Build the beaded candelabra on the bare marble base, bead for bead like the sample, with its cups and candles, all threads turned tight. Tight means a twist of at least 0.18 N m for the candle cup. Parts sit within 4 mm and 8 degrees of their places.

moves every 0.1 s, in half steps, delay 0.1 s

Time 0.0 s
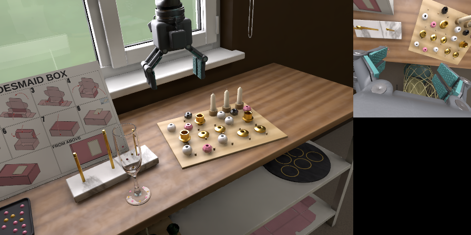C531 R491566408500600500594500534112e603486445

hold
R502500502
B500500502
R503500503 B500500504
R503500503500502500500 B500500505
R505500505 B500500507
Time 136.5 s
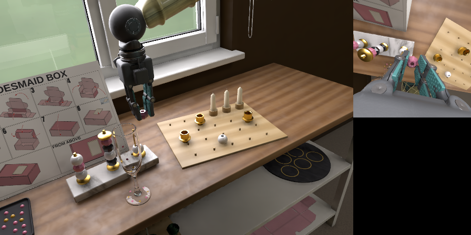C531 R464589416500600500587500549025e570497462

R477518478
R487526488500498502500
R497518495
R502506498
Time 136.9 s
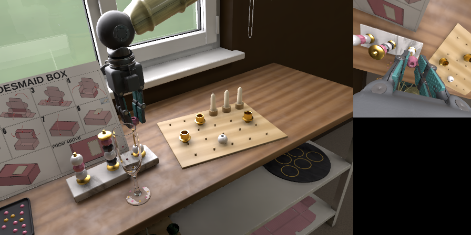C531 R459592410500600500583500556025e563500459

hold
R500500500
hold
hold
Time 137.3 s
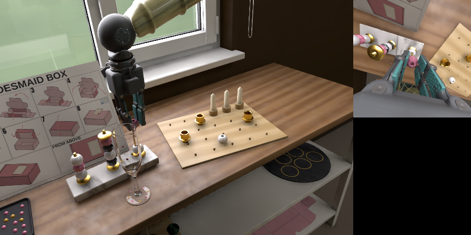C531 R459593410499600500583500556025e563500459

hold
R500500498
R502504498
R502508498
R500510498
R500510498
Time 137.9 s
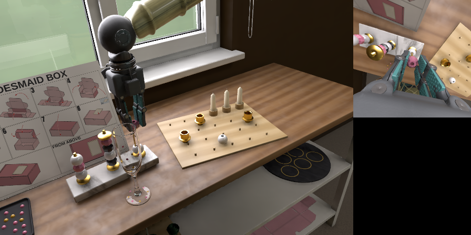C531 R460594410500600500583500556025e563500459

R500510498
hold
hold
R500504500
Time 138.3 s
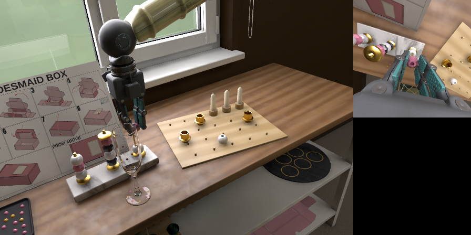C531 R459596410500600500583500556025e562501459

R500528500
R500554500
R500558500
R500544500500500500515
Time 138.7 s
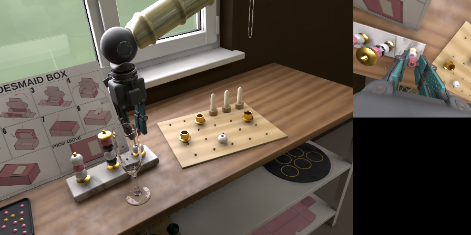C531 R459602410500600500583500556025e561504459

R502522500
hold
hold
hold
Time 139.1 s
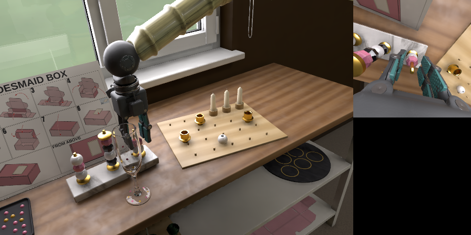C531 R460608410500600500583500556040e560507460

hold
R500476500
R500450500
R506432501
R517430502
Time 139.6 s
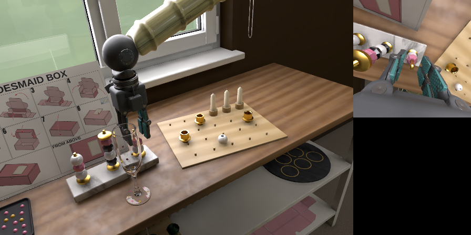C531 R459602410500600500583500556040e561504460

R532448507
R550474514
R574500519
R591514521
